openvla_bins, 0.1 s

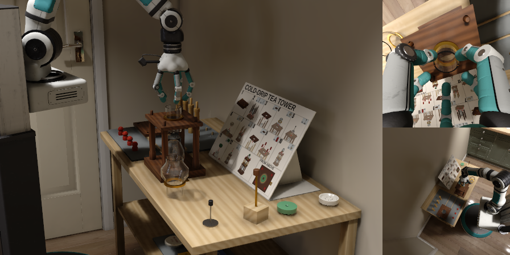R -60 -102 1759, 1 95 31, 81 -19 55, 58, tips 0 -37 146, 35 -12 146, 22 30 146, -22 30 146, -35 -11 146. Base. Camera 715, 0 -95 -31

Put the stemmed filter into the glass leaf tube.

128 123 126 128 128 128 97 128 128 128 128 128 128 128 128 128 128 128 128 128 128 128 128 128 128
